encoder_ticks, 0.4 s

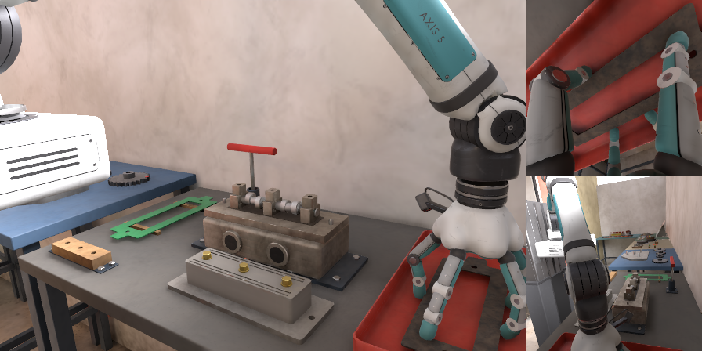R joints 52 59 81 0 40 38, 441 -481 21, 0 0 -100, 1 -100 0, 108, tips 0 -64 147, 103 -33 138, 36 50 147, -36 49 147, -102 -33 138. Torso joints 761. Camera -114 -528 350, 79 55 -27, 56 -83 -4
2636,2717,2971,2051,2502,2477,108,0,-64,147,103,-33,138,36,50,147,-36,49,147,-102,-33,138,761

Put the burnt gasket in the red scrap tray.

2637,2644,3001,2051,2545,2477,110,0,-65,147,104,-33,137,37,51,147,-36,50,147,-102,-33,138,761
